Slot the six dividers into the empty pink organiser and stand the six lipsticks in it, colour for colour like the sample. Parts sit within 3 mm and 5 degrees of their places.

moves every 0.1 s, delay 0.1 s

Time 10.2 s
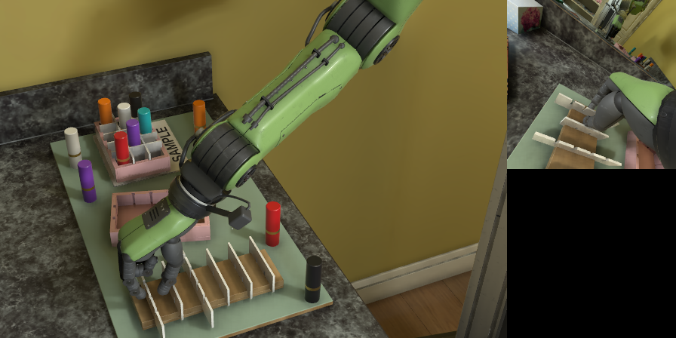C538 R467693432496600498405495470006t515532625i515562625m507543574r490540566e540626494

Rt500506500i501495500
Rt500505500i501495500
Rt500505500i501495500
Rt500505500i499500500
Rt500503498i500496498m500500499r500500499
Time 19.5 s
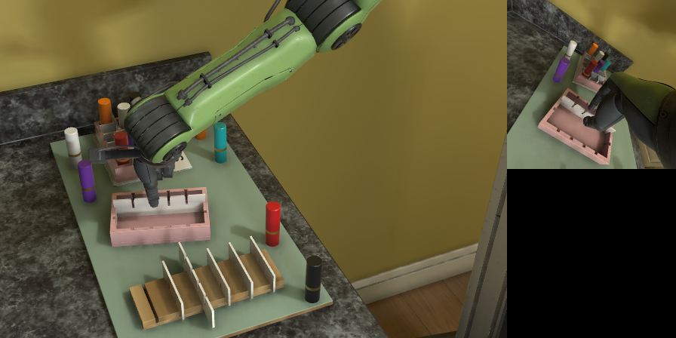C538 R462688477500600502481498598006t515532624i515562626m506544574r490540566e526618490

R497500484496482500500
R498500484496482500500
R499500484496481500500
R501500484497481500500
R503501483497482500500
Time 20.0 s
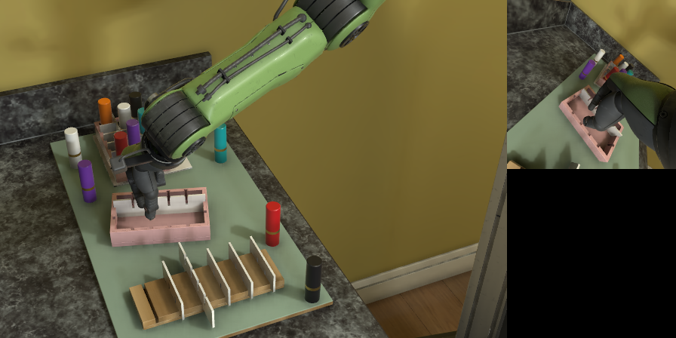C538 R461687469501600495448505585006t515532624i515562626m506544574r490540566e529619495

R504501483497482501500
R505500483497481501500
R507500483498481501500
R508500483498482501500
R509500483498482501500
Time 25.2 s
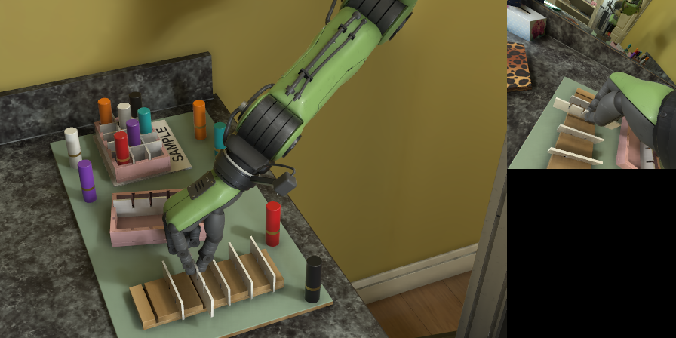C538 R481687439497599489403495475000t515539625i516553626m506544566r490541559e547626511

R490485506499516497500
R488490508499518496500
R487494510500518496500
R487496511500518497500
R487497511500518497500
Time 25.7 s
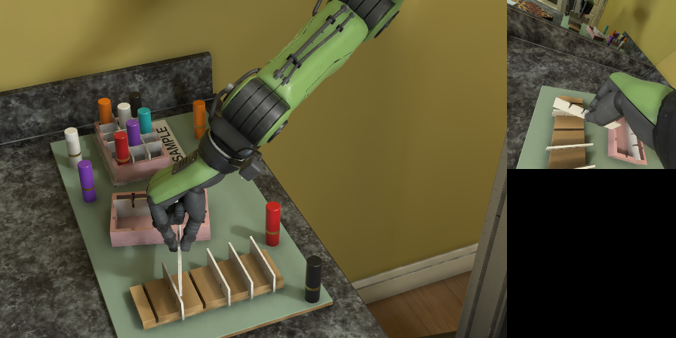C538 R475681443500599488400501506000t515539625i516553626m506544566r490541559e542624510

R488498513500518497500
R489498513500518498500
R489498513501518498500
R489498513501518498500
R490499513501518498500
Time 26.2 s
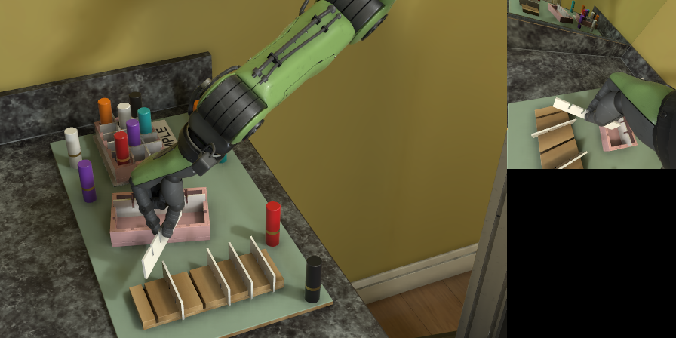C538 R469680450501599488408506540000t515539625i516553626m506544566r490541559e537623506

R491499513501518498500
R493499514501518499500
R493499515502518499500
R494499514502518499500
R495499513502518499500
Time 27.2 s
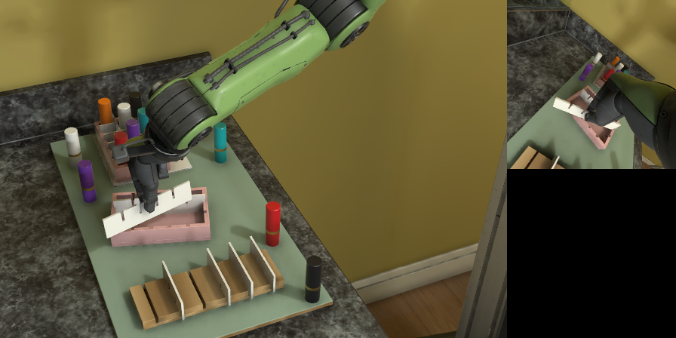C538 R463680465498600494456504589000t515539625i516553626m506544566r490541559e529620495

R502500513503518500500
R503502513504518500500
R505503512504518500500
R506505510503517501500
R507508507503514501500
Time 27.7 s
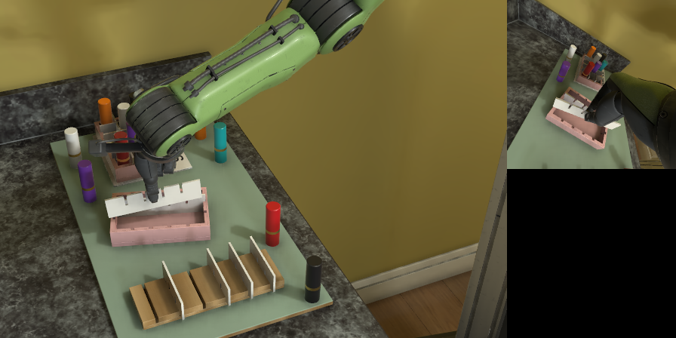C538 R464682472497600501488498599000t515539625i516553626m506544566r490541559e526618490

R506508504502509501500
R503504501501504500500
hold
R500499500500500500500
hold
R499500501
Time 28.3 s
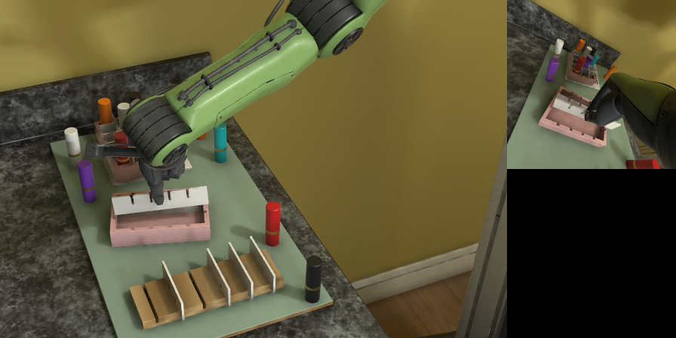C538 R466684473497600504500496600000t515539625i516553626m506544566r490541559e526618487

R498501501500501500500
R498503501
R499505500
R500506500499500500500
R500507500
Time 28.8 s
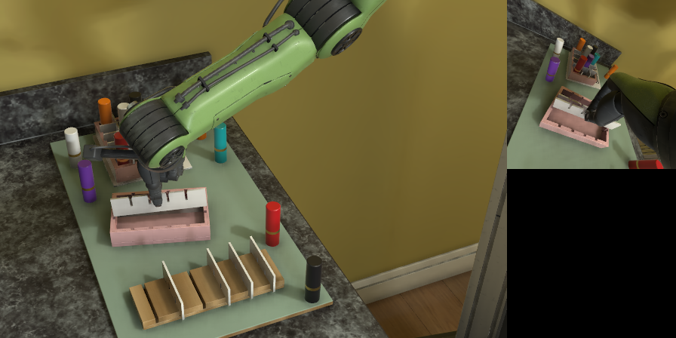C538 R465686474497600503501497600000t515539625i516553626m506544566r490541559e526617486

R500506500
R498503500
R498501500499500501500
R499501500
R500501500499500501500
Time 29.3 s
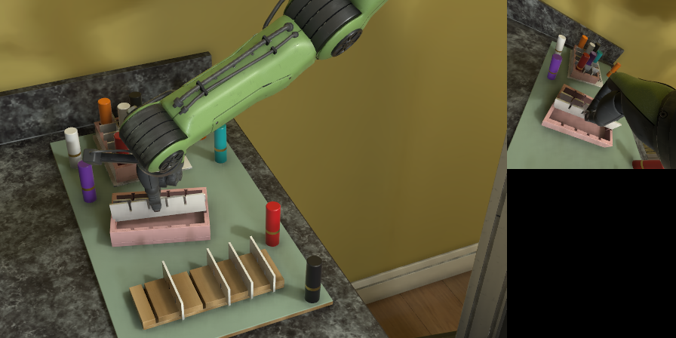C538 R465688474496600502501498600000t515539625i516553626m506544566r490541559e526617485

R500501500499500502500
R500501500t502507498
R500501501
R500501501500500501500
R500501501
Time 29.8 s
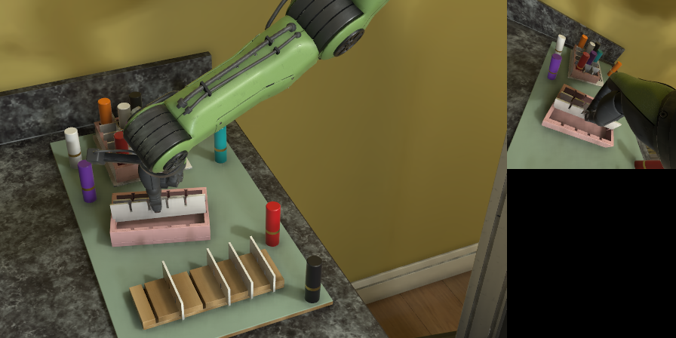C538 R465689474494600501501499600000t515539625i516553626m506544566r490541559e526618486

R500503501499500501500
R501506500499500502500
R502508499
R501509499499500501500
R501508500499500500500
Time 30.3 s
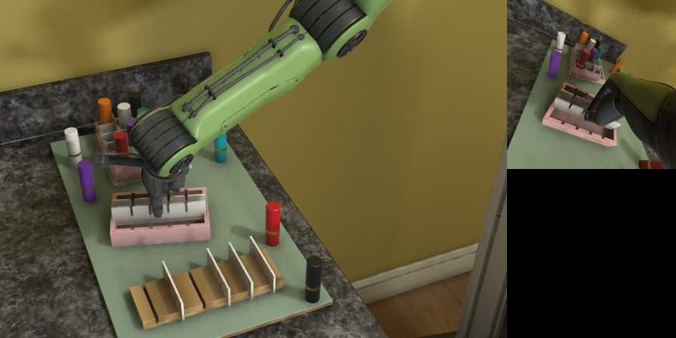C538 R465691474492600500501500600000t515539625i516553626m506544566r490541559e527619487

hold
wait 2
Rt501504499i501496499
Rt500501500i500501500
Rt500498500i500501500
Rt500497500i499503500
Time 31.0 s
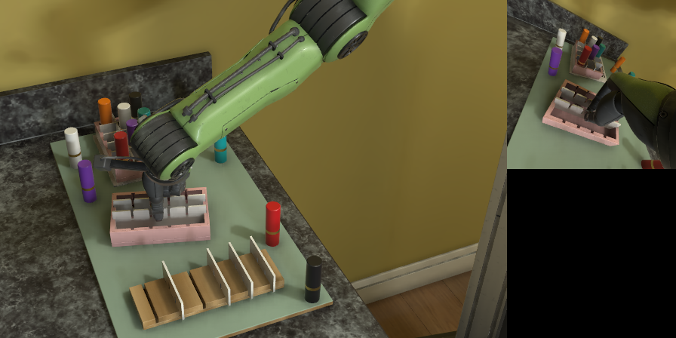C538 R465693474492600499501501600000t515539625i517553626m506544566r490541559e528619486

Rt500497499i499505500
Rt500493500i498514501m500500502r500500502
Rt500493500i498514499m500500505r500499504
Rt500496500i499509498m500500506r500499505
Ri500502499m500500502r500499504
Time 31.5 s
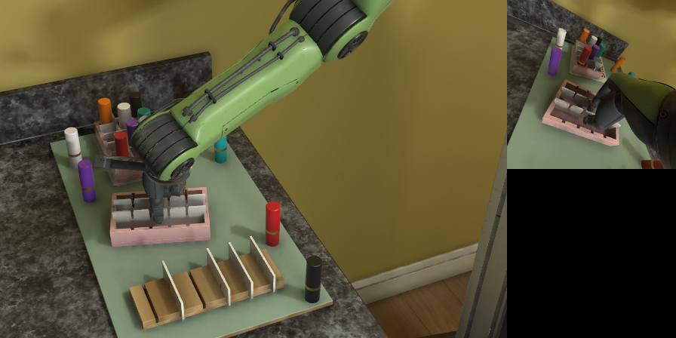C538 R465693474492600499501501600006t515531625i515561627m506544569r490541561e528619486

Rt500501500m500500502r500500503
Rt500501500i500502501m500500502
Rr500500501
R499499500
R499496500m500500501
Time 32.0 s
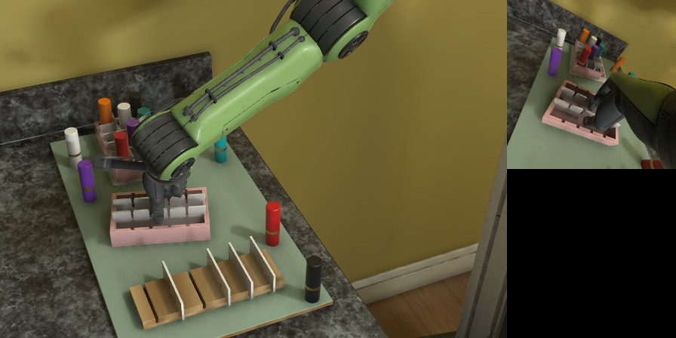C538 R465693474492600499501501600006t515531625i516562625m506544574r490540566e528619486

R500492500501500500500
R501489500501500500500i499500500
R498487498500496500500
R494488495499489499500i500499500
R493491492498485499500
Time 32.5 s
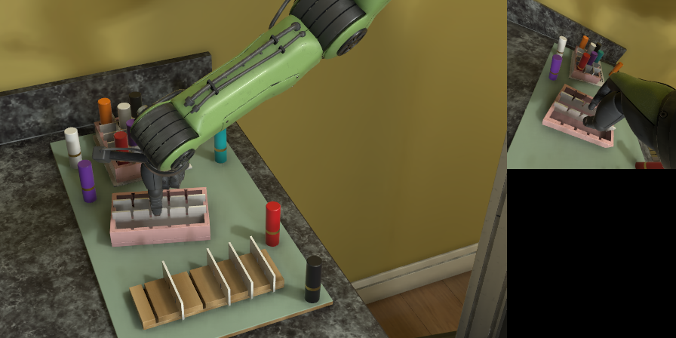C538 R465687473492600500496500600007t515531625i515563625m506544574r490540566e528619488

R493495489497483499500
R494498488497482499500
R496499487497482499500
R497499486497483500500
R498499485497483500500
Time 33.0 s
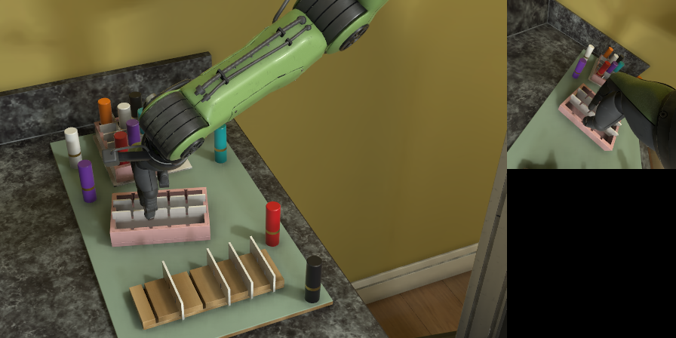C538 R462685467495600493464505593007t515531625i516563625m506544574r490540566e529620493

R499499486498482500500
R500500485498482500500
R501500486498483501500
R502500485498483501500
R502500485498482501500
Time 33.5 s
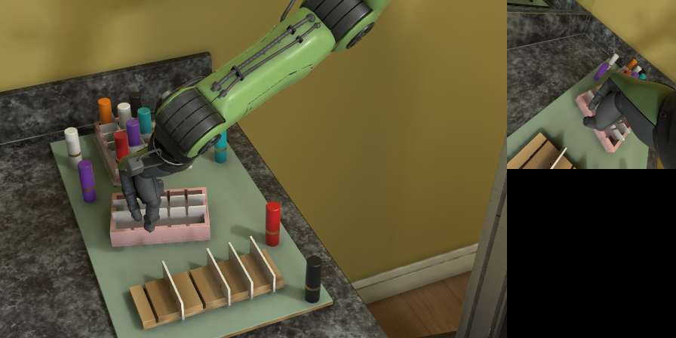C538 R461685459498599487436508576007t515531625i516563625m506544574r490540566e531621497

R503500485499482501500
R504500485499483501500
R505500486499483502500
R506500486499482502500
R507500486499482502500
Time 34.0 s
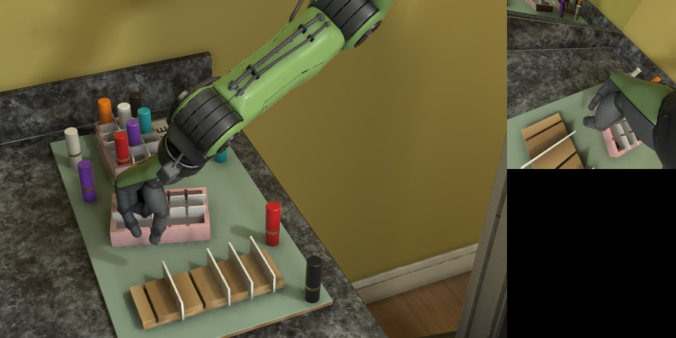C538 R463685451500599485414508550007t515531625i516563625m506544574r490540566e534622500

R507500485500483502500
R507500485500483503500
R508501486500482503500
R509501487500483503500
R509500487500483504500
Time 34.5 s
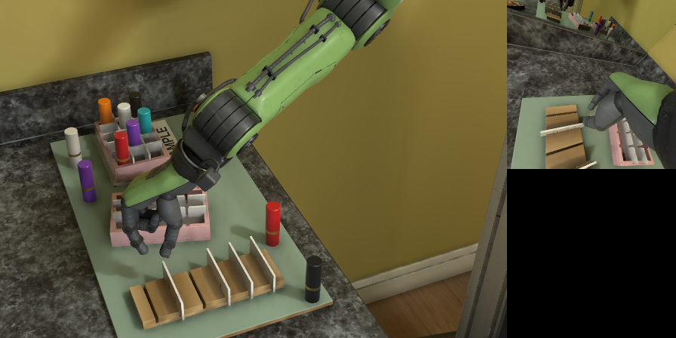C538 R467685443500599486402503518007t515531625i516563625m506544574r490540566e538624503

R509501487501483504500
R509501488501483504500
R510501489501483505500
R509503491501483505500
R508505493502485505500
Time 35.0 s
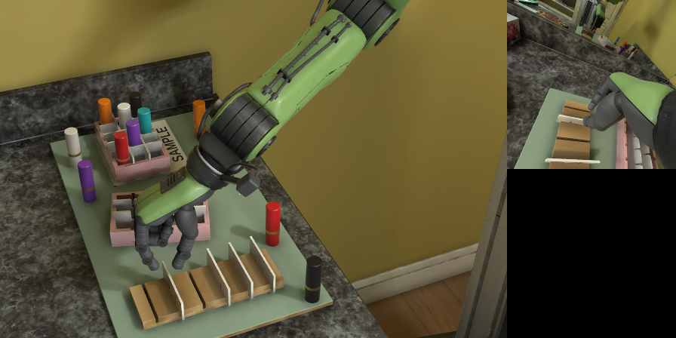C538 R472685437496599487401495486007t515531625i516563625m506544574r490540566e542625506

R506505496502489504500
hold
hold
R501500500500500500500
hold
R500504499t500506500i500495500
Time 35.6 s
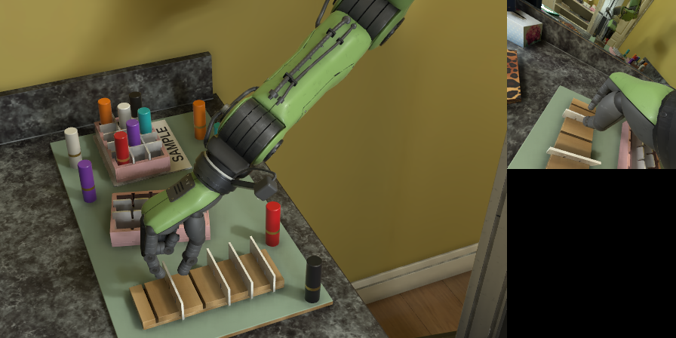C538 R474687436494599489404491473007t515531625i516563625m506544574r490540566e544626507

R500512498500499499500
R500516499t500506500i500495500
R500514499500500499500t500506500i501494500
R500508500t500505500i501495500
Rt500505500i501494500
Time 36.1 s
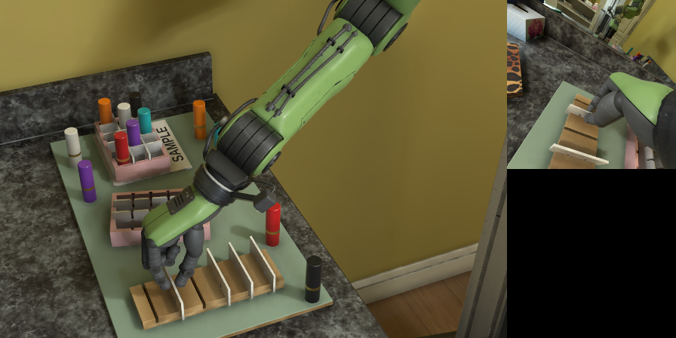C538 R474693435495599489404492472000t515538625i516557626m506544574r490540566e544627504

Rt500504499i500496499
Rt501507497i501494497m500500497r500500497
R500501500
Rt500508498i501492498m500500497r500500497
R500500500500500500500m500500497r500500497
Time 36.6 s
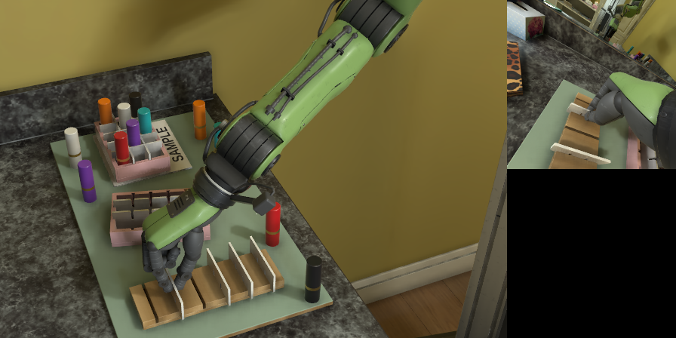C538 R474693435495599489404492472000t515541624i516555625m506544572r490540564e545627504

Rm500500497
R500499500
R500497500t501508497m500500497r500501498
R500494500
R500490500500500501500
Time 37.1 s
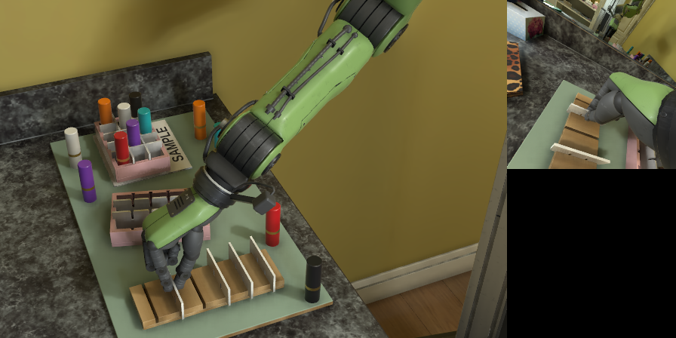C538 R474693435495599489404492472000t515541625i516554626m506544568r490541561e544627504

R499485502499501502500
R497480507499502502500
R492480517500504502500
R485486530501507502500
R480492538501508502500
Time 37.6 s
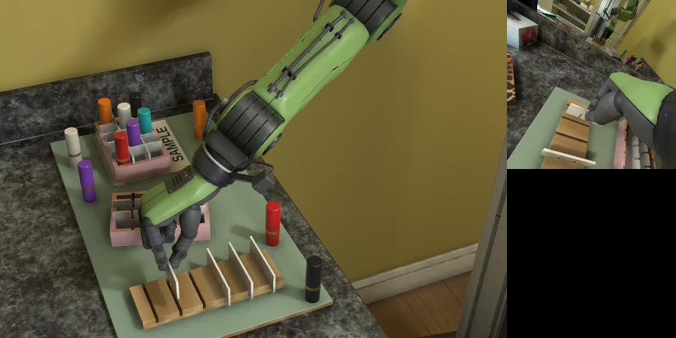C538 R472684439492599488404489475000t515541625i516554626m506544567r490541559e542624510

R479496542502507503500
R480497543503507502500
R481498543503507502500
R483499540503507502500
R486499535503507501500
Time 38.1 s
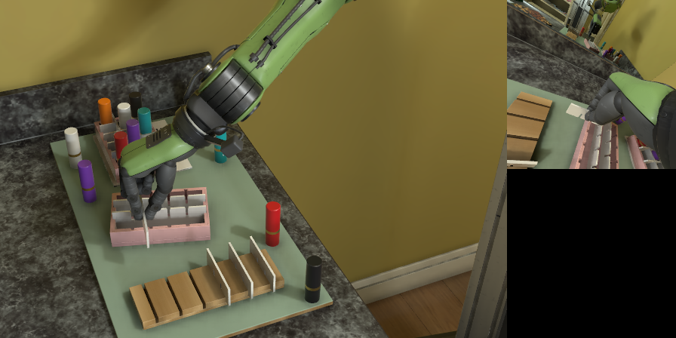C538 R461682462486599494402486489000t515541625i516554626m506544567r490541559e535613524

R489499528501506501500
R492499520500505501500
R495499512500504500500
R498499505
R499499501500500500500
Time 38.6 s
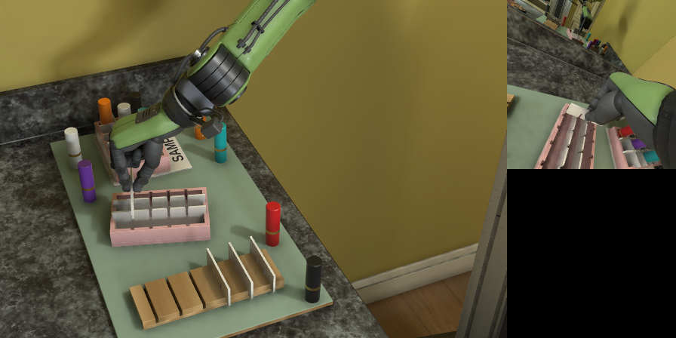C538 R456682476484599497401484499000t515541625i516554626m506544567r490541559e532607529

hold
hold
R500501498499501500500
R500502497
R500504498499500500500
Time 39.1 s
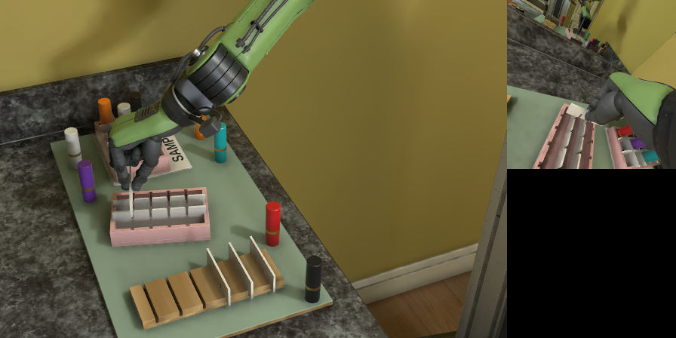C538 R455682476484599497401484500000t515541625i516554626m506544567r490541559e532607529

R500505500
R500507500500500499500
R500509500
R500509499500500499500
R499508500
